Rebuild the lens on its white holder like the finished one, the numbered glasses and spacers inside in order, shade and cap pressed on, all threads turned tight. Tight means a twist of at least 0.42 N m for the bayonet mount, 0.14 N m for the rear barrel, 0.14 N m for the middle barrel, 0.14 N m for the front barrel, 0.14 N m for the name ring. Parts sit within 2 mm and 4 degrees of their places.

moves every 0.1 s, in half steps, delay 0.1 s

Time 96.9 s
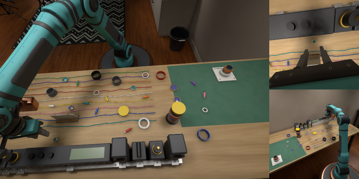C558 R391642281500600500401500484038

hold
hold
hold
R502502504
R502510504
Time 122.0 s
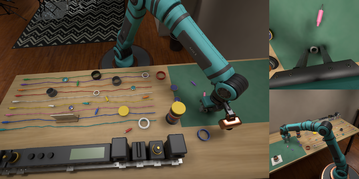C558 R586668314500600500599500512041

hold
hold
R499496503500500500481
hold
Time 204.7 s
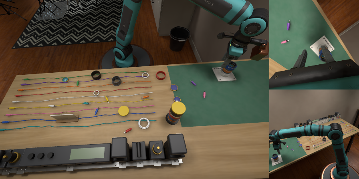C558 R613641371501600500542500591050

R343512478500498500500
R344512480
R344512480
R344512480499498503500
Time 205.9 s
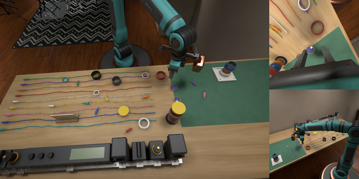C558 R543648362501600500539499592050

R343512478499498503500
R343512478499498503500
R343514478
R343514478500498500500
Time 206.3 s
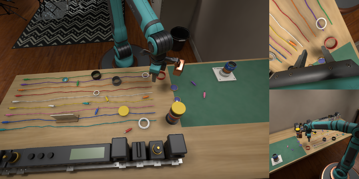C558 R519650359501600500538500593050

R343512478500498500500
R343512478
R343512478499498503500
R343512478499498503500
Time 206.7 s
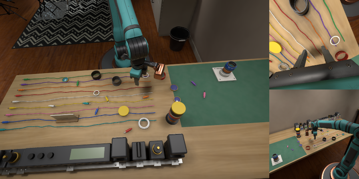C558 R496652356501600500537499593050

R342512476
R342514476499498503500
R342514476
R343514478499498503500
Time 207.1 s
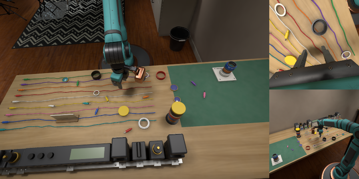C558 R472655352501600500536499593050

R343514478
R347514478499498503500
R357516479
R379524481501498502500
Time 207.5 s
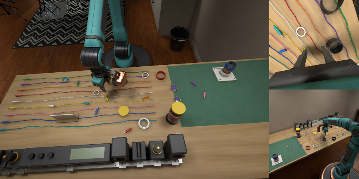C558 R449657349501600500535500594050

R404530486
R438534490
R465530494
R485520497498498501500
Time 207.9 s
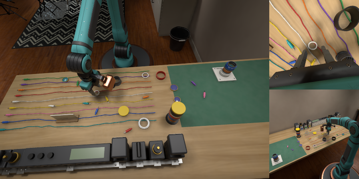C558 R434662347501600501535499594050

hold
hold
hold
R501498502
hold
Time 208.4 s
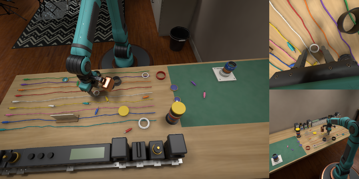C558 R433664347500600500534500594050

hold
hold
R503498501
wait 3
R501498502
hold
hold
R501504502
R501510502
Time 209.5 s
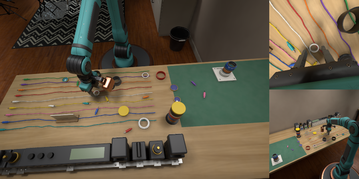C558 R433664347500600500534500594050

R499518503
R499520503
R499518503
R501514502
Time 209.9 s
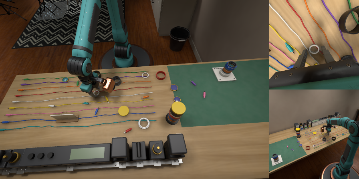C558 R433667347500600500534500594050

R501508502
hold
hold
hold
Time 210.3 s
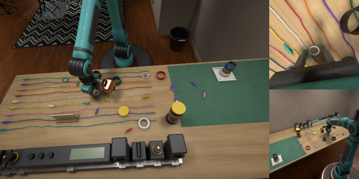C558 R433668347500600500534500594050

R501498502500500500481
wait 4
R501498502500500500495
hold
hold
R504482503
R510468501
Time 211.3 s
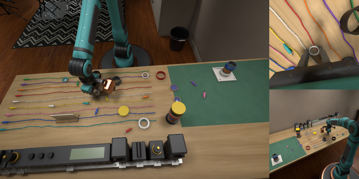C558 R433668347500600500534500594035

R528452505
R550448509500496500500
R585452515500494500500
R617460519500490500500
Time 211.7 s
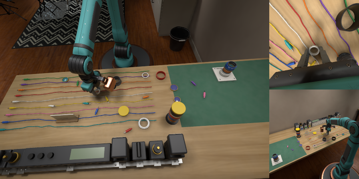C558 R436663347500600500534500594035

R639468523500490500500
R650474526500488500500
R655478526499488498500
R657480527499488498500
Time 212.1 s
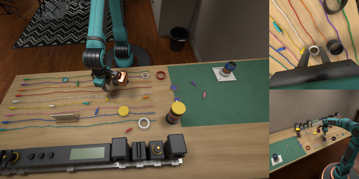C558 R455658350499600500529500596035

R657480527501488497500
R659480526501488497500
R659480526501488497500
R657480527499488498500
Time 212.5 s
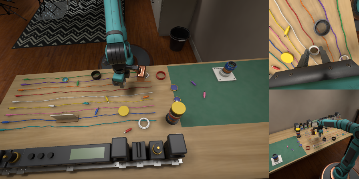C558 R478655353499600500523500597035

R657480527499488498500
R657480527501486497500
R659480526501486497500
R659480526501486497500
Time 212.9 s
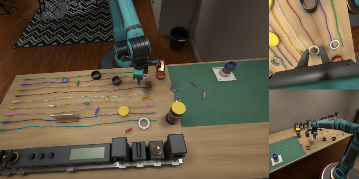C558 R502652356499600500516500599035

R657482527502488499500
R657480527502488499500
R657480527501488497500
R659480526499488498500
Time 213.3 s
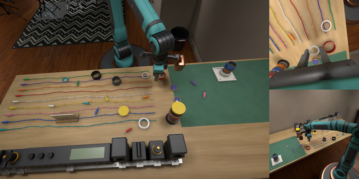C558 R526649360499600500509500600035

R659482526499488498500
R659480526499488498500
R657480527501488497500
R656480525501488497500
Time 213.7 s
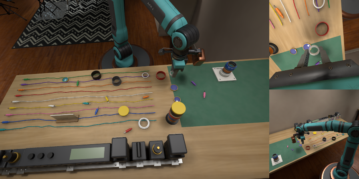C558 R550647363499600500503500600035

R656480525502488499500
R656480525502488499500
R657480527500488500500
R657480527499486498500
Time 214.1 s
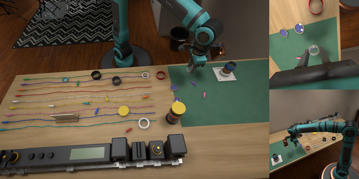C558 R574644366499600500497500600035

R657480527499486498500
R656480525501486497500
R656480525501488497500
R654482524502488499500
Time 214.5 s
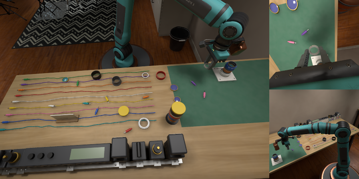C558 R598641369499600500490500599035

R649482524500490500500
R638486524500490500500
R615498520499492498500
R591512517499492498500
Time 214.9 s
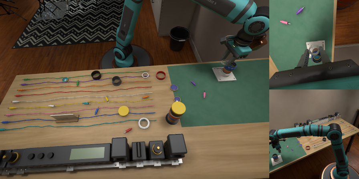C558 R621639372499600500484500599035

R559520512
R533524507
R514516504
hold
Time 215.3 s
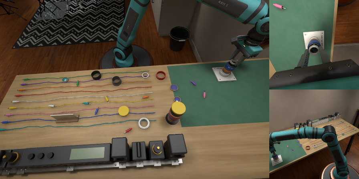C558 R633641374500600500481500598035

hold
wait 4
R496496502
hold
hold
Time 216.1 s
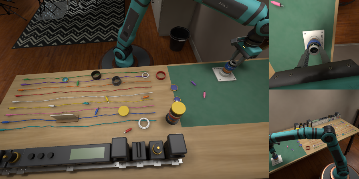C558 R633643374500600500481500598035

R496502502
R498506501
R498510501
R498508501
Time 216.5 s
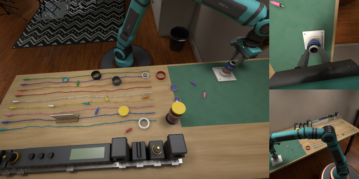C558 R633643374500600500481500598035

R498506501
hold
hold
hold
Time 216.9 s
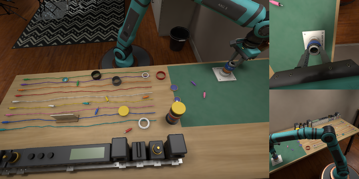C558 R633645374500600500481500598035

hold
R497496504500500500510
R497496504500500500509
hold
hold
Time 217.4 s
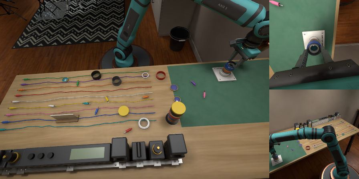C558 R633645374500600500481500598044

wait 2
R495486498500500500509
R488474495
R472468486500498500500
R451472476500494500500
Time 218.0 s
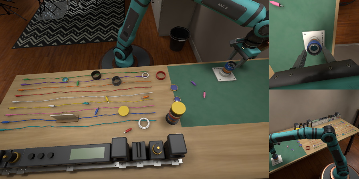C558 R633644374500600500481500598053

R422488460500488500500
R396506447500484500500
R377518437500480500500
R369526430500480500500
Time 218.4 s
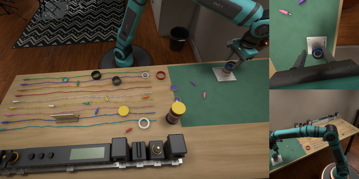C558 R623641369500600500476500597053

R366528429500478500500
R364528428500478500500
R364530428500478500500
R362530429500478500500
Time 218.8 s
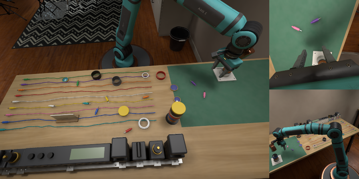C558 R603646358500600500465500594053

R365530430498478501500
R365530430498478501500
R365528430498478501500
R364530428498478501500
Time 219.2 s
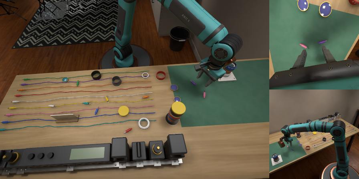C558 R583651348500600500454500589053

R367530431500478500500
R376532435500480500500
R396538447500482500500
R419542459498486501500
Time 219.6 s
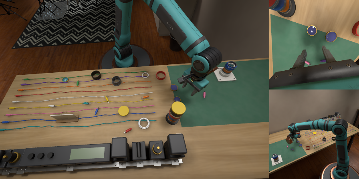C558 R563656337501600501444500583053

R447540474
R470532487
R486520494
hold
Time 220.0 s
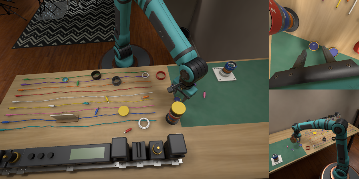C558 R553662332500600500439500580053

hold
hold
hold
R498502501
R498508501
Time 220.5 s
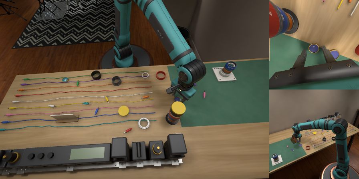C558 R552664331500600500439500580053

R498516501
R498520501
R498518501
R498512501
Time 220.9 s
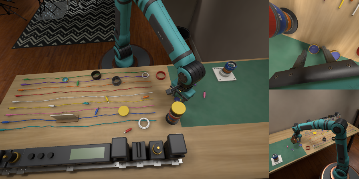C558 R552666331500600500439500580053

hold
hold
hold
hold
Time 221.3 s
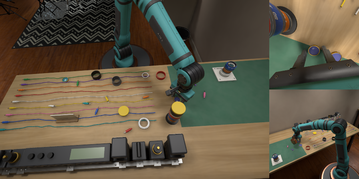C558 R552668331500600500439500580053

R499498503500500500481
hold
hold
hold
